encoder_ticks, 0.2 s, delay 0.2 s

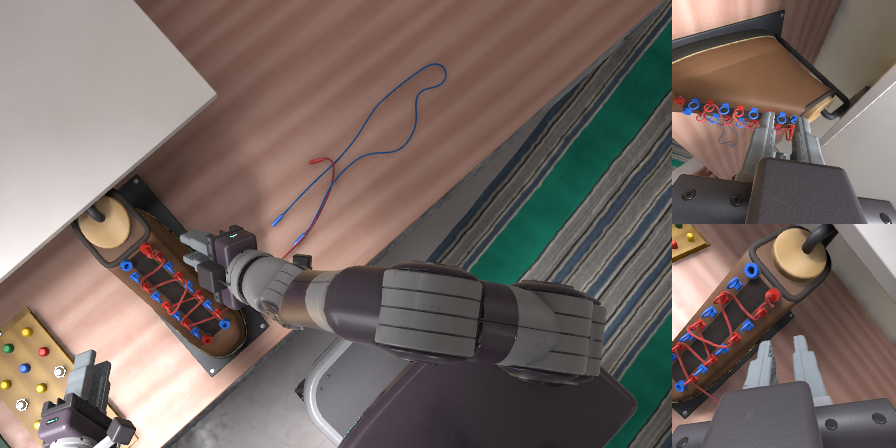R joints -35 20 20 117 30 -26 -56, 472 53 1093, 70 22 -68, 65 -58 49, 21. L joints 34 18 26 110 -99 -52 149, 456 262 1108, 57 -56 -60, 70 -5 71, 21. Torso joints 806. Base. Camera 258 -5 2266, 8 -9 -99, -73 -69 0
1648,2279,2277,3378,2391,1751,1407,21,2439,2258,2342,3302,926,1455,3744,21,806,0,0,2048

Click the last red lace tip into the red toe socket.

1873,2279,2389,3393,1832,1665,1780,21,2440,2258,2343,3302,926,1456,3744,21,806,0,0,2048
